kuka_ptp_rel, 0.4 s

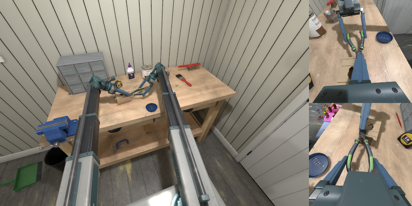R joints 13 211 228 42 -104 -106, 846 -196 937, -9 69 -72, 99 14 1, 80. L joints -4 176 201 52 -86 -87, 827 -79 962, 1 -79 -61, -100 -1 0, 0. Torso joints 619. Camera 40 -28 1575, 69 -24 -68, -33 -94 0

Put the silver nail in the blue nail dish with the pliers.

R: PTP_REL {A1 0.05, A2 0.3, A3 0.4, A4 -0.01, A5 -0.03, A6 -0.01}
R: GRIP(63.9)
